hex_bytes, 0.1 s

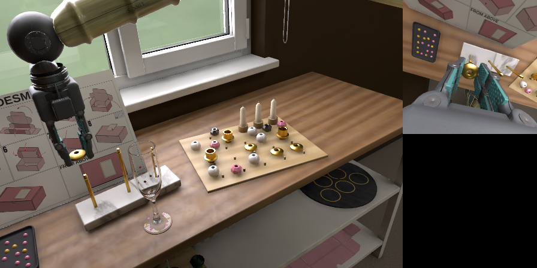R -292 338 541, 0 100 0, 83 0 55, 31. Camera 1286, -4 51 86, 100 8 0

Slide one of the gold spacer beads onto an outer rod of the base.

802800828800800800D2E
